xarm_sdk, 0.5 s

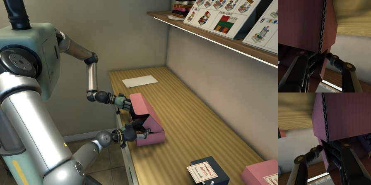R 528 -106 110, 91 37 -20, -37 93 5, 6, tips 0 -14 146, 23 9 147, 0 9 146, -23 8 147. L 527 112 107, 93 -32 -18, 32 95 -4, 5, tips 0 14 145, 23 -9 147, 0 -9 146, -23 -9 147. Base. Camera 362 -781 730, 16 85 -50, 98 -19 0
right.set_servo_cartesian([527.8, -106.4, 110.2, 167.2, 77.9, -171.0])
right.set_gripper_position(40)
right.move_thumb(0.0, -14.3, 145.7)
right.move_index(23.0, 8.6, 147.5)
right.move_middle(0.0, 9.3, 146.3)
right.move_ring(-23.0, 8.0, 146.9)
left.set_servo_cartesian([527.5, 112.3, 107.2, -166.8, 79.1, 174.5])
left.set_gripper_position(36)
left.move_thumb(0.0, 13.9, 144.7)
left.move_index(23.0, -8.6, 146.8)
left.move_middle(0.0, -9.1, 146.1)
left.move_ring(-23.0, -8.9, 146.6)
base.move(0.0, 0.0, 0.0)

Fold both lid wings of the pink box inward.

right.set_servo_cartesian([459.8, -117.2, 115.9, 162.1, 75.2, -175.3])
right.set_gripper_position(218)
right.move_thumb(0.0, -26.0, 145.0)
right.move_index(23.0, 23.6, 146.4)
right.move_middle(0.0, 22.8, 146.3)
right.move_ring(-23.0, 23.0, 146.5)
left.set_servo_cartesian([449.2, 123.5, 117.7, -173.7, 78.5, 166.1])
left.set_gripper_position(244)
left.move_thumb(0.0, 28.3, 145.0)
left.move_index(23.0, -24.9, 146.7)
left.move_middle(0.0, -24.8, 146.7)
left.move_ring(-23.0, -24.9, 146.6)
base.move(0.0, -0.1, 0.0)
